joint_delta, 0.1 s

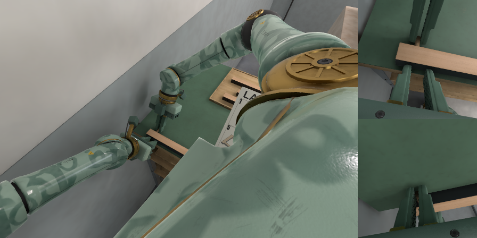R joints 68 63 -106 90 -78 52 77, 378 -305 16, -5 50 -87, -99 -11 0, 6. L joints 71 -14 -121 64 77 -21 -165, 362 -238 17, 7 -65 -75, -99 -11 1, 20. Torso joints 427. Base. Head -52 54. Camera 84 -57 604, 36 -45 -81, -78 -62 0

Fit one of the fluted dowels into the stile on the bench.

R501495498510490491521494 L500499500499501500499500 B500500500
